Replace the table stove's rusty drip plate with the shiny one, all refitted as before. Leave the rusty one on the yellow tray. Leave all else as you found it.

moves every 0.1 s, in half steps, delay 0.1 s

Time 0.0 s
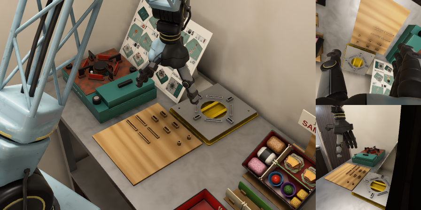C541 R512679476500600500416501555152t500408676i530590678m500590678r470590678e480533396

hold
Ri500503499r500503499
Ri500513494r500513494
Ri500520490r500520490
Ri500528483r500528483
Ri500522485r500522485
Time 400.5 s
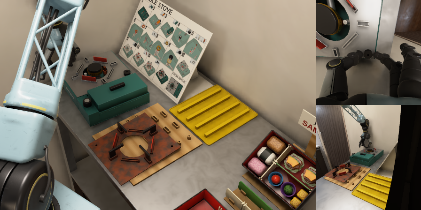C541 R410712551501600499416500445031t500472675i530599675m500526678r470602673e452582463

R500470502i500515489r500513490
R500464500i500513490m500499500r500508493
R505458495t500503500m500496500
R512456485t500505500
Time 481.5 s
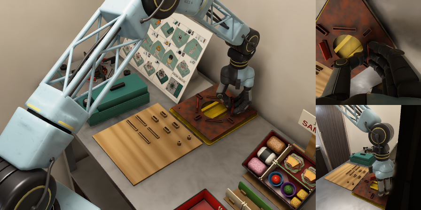C541 R573720504505600498599495489000t500487675i530509678m500509678r470509678e497583445

R500480500
hold
hold
hold
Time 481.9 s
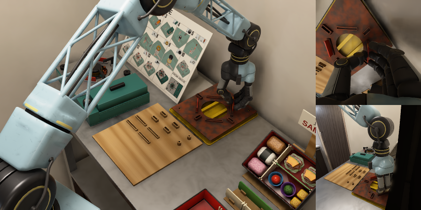C541 R573717504505600499599495489000t500487676i530509678m500509678r470509678e496582445

R500500500
R500488500
R500466500
R494438501
R486416502
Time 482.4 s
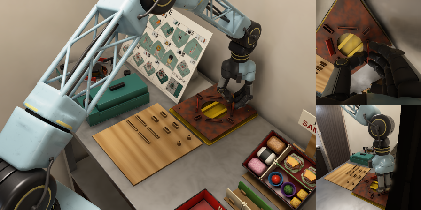C541 R573714505504600498599495489000t500487676i530509678m500509678r470509678e496580444

R461424503498500500500
R430450507496502501500
R405476513496502501500
R399492519
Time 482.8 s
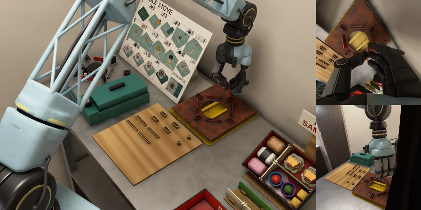C541 R564699505504600498599495488000t500488676i530509678m500510678r470509678e487569441

R396498522496502501500
R397500528496504501500
R400500535496504501500
R402500535496502501500
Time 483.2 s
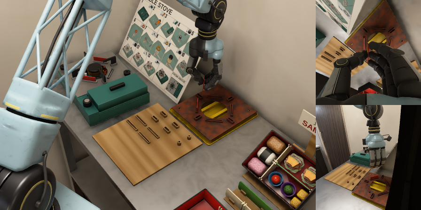C541 R542698511504600496599495487000t500487676i530509678m500510678r470509678e474564444

R402500537496502501500
R402500539496502501500
R402500539496502501500
R402500539498504502500
